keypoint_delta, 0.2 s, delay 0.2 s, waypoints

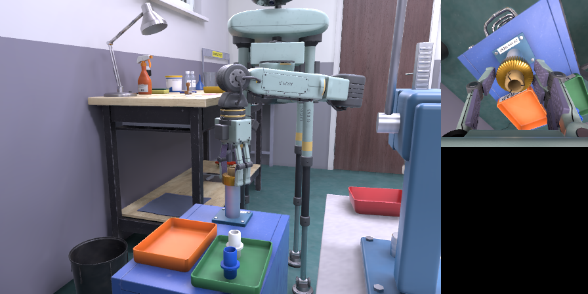R 29 243 825, 0 100 0, 64 0 -77, 61. Camera 363, 0 20 98, 100 1 0

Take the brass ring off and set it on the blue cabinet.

R500500501525500455475499541
